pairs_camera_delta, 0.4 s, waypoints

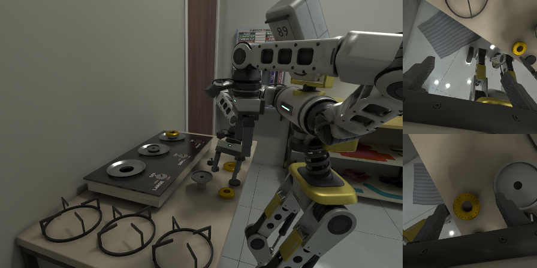R 89 151 870, -30 95 -7, -81 -21 56, 81. L 104 21 571, -2 95 32, 2 -32 95, 110. Base. Camera 517, 2 -95 -32

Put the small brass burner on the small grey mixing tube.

R: position x=+13 y=+54 z=+7 rotation rx=-0.1 ry=+1.0 rz=+0.3 | L: position x=+0 y=+0 z=+0 | base forward=+0 left=+0 turn_left=+0.0
